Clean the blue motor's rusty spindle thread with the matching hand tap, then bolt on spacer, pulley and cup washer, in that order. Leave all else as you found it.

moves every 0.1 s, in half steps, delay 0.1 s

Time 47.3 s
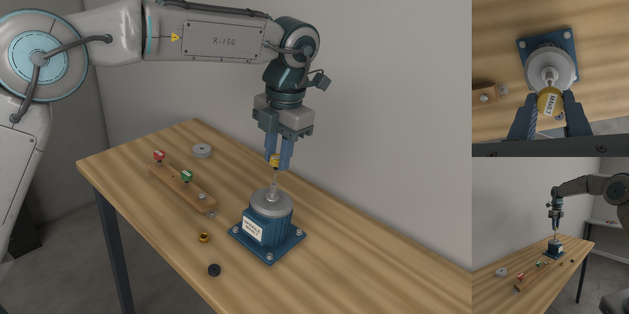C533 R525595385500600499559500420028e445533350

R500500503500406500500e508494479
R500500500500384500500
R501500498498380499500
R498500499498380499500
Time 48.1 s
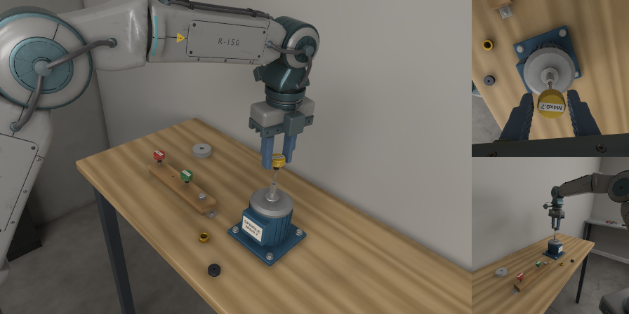C533 R525595386500600500582500558038e447531344

R500500500497382500500
R500500500498382499500
R498500499498380499500e510500480
R500500500497380498500
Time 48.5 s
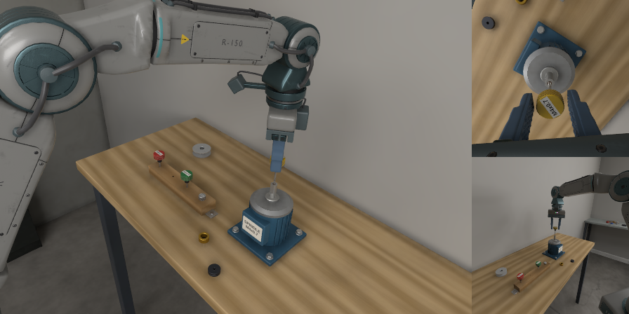C533 R525595385500600500507500600038e449531341

R500500500498380499500
R499498502498380499500
R501500498498382499500
R500500500498382499500
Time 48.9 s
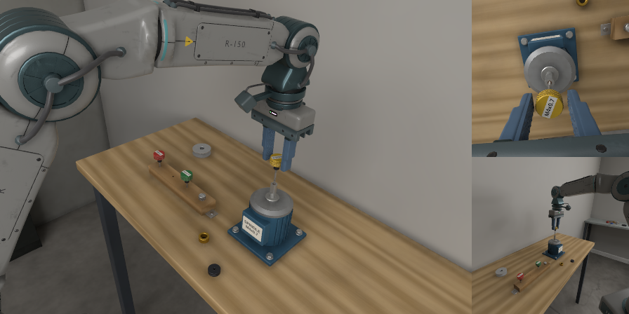C533 R525595385500600500427500568038e451531337

R500500500497382498500
R498500499497380498500
R500500500498380499500e514502481
R500500500498380499500
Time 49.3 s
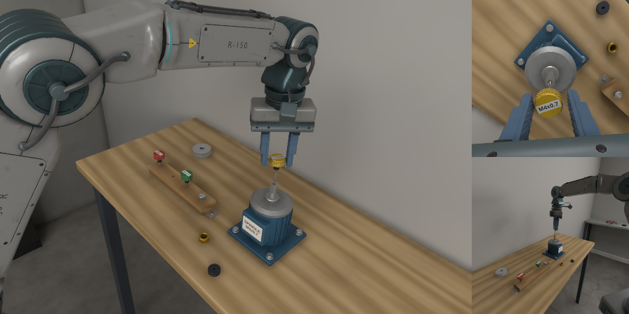C533 R525595385500600500401500487038e453532335

R501500498498382499500
R497500500498382499500
R500500500498380499500
R501500498497380498500
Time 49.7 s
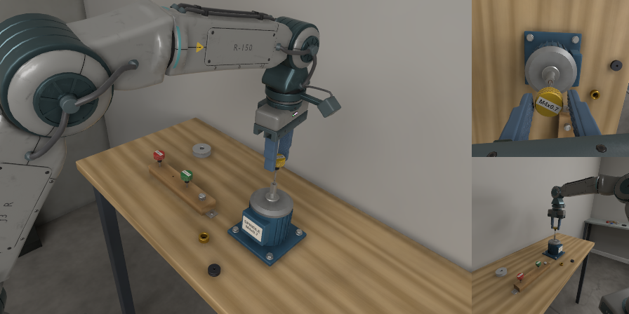C533 R525595385500600500447500415038e456532331

R500500500498382496500
R500500500498382499500
R500500500498388499462e517508480
R500500500498430499500
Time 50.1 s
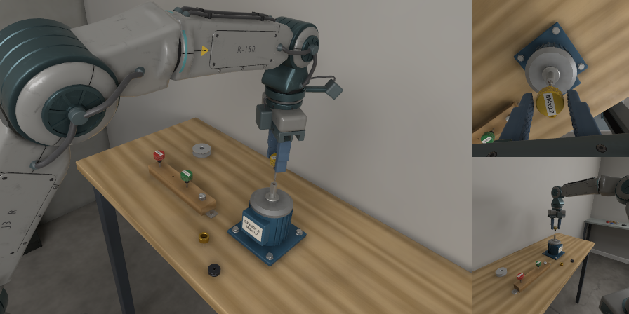C533 R525595385500600500531500405038e458533328

R498498499500474500500
hold
hold
hold
R498498499502550501500
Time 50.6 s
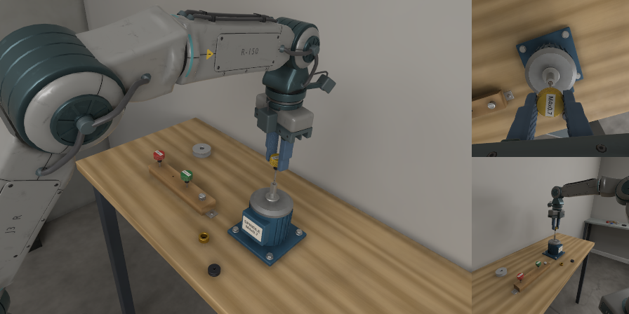C533 R525595385500600500551500414028e460534327

R498498499502598501500
R498498499502618501500
R498498499503622502500
R498498499503622502500
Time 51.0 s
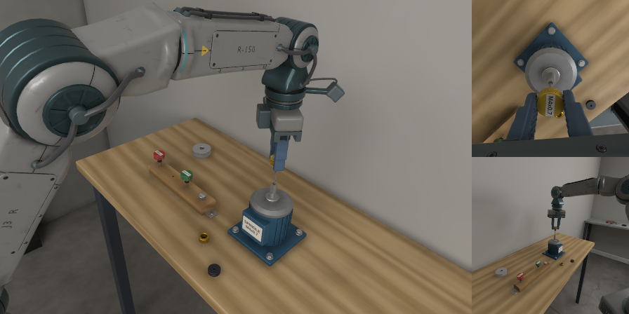C533 R525595385500600499497499400028e458533329

R498498499503622502500
R498498499504622501500
R498498499504622501500
R498498499504622501500e491496508
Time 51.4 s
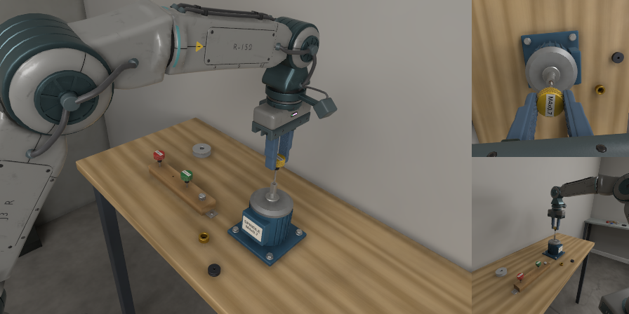C533 R525595386500600500421500439028e455532333

R498498499502622501500
R497498498502622501500
R497498498503622502500
R497498498503620502500
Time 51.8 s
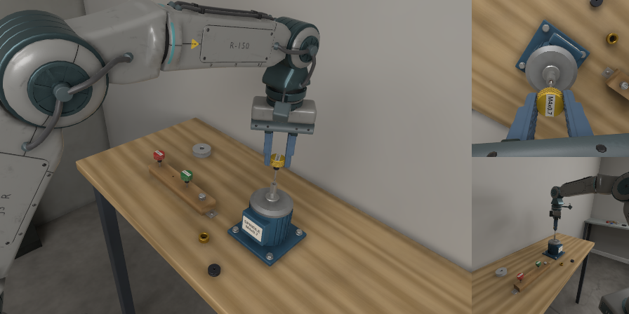C533 R525595386500600500403500523028e453532336

R497498498503620502500
R497498498503622502500
R496498499503622502500
R496498499503622502500
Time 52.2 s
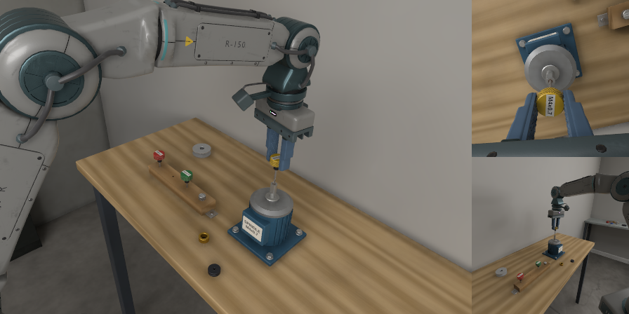C533 R525595386501600500456500590028e451531339

R496498499503622502500e494500508
R496498499503622502500
R494498501504622501500
R496498502504622501500
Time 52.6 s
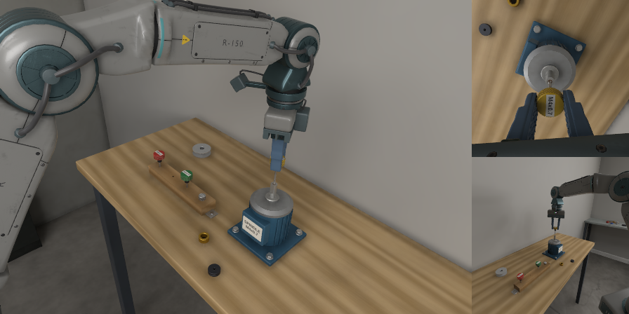C533 R525595385500600499541501591028e449532341

R496498502504620501500
R496498502504620501500
R496498502504622501500
R498498503504622498500
